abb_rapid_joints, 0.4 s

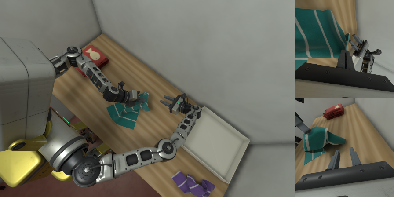R joints 73 40 -91 38 -28 88 -103, 540 -241 866, -8 88 -47, 100 4 -8, 31. L joints 79 7 -91 106 -145 64 154, 430 -160 925, 54 -54 -64, 46 -45 77, 2. Torso joints 363. Base. Camera 216 -298 1653, 31 17 -94, 64 -77 8
T_ROB_R: MoveAbsJ [73.4,39.7,-90.6,38.2,-27.6,87.7,-102.6], vmax, fine, tool0;
T_ROB_R: g_MoveTo 30.9;
T_ROB_L: MoveAbsJ [78.5,7.4,-90.7,106.3,-145.3,63.9,154.5], vmax, fine, tool0;
T_ROB_L: g_MoveTo 2.1;
Set_torso [363.2];
Set_base [0.0,0.0,0.0];

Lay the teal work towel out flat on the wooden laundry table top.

T_ROB_R: MoveAbsJ [71.5,48.3,-90.4,52.5,-25.5,78.5,-101.3], vmax, fine, tool0;
T_ROB_L: MoveAbsJ [78.6,7.4,-90.7,106.4,-145.3,63.8,154.5], vmax, fine, tool0;
T_ROB_L: g_MoveTo 3.0;
